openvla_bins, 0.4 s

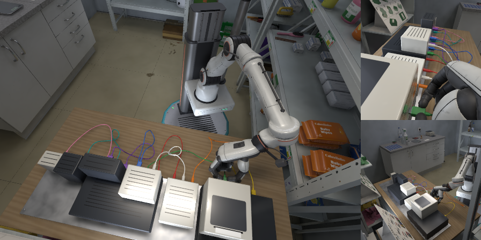R 174 240 704, -13 88 45, -96 -22 16, 2, tips 22 50 154, 25 82 157, 9 64 89, -14 61 79, -31 59 72. Base. Camera 810, 5 -57 -82

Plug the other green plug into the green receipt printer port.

128 128 127 128 128 128 0 127 127 127 128 128 128 128 128 128 128 128 128 128 128 128 128 128 128
